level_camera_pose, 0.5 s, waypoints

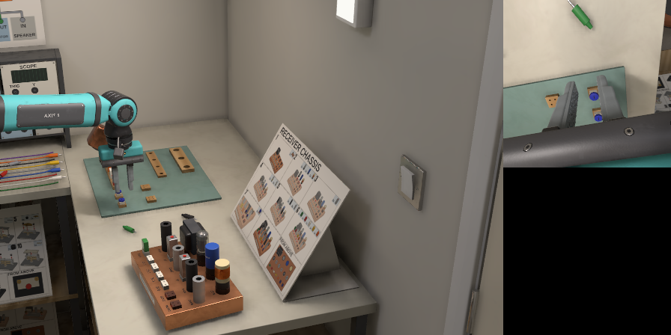R -346 850 1701, 1 100 -1, -93 0 -36, 26. Base. Camera 948, 0 42 91, 100 0 0
R413713675501600499407500464026 B500500500

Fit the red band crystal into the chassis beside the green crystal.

R398717717500600501406500466026
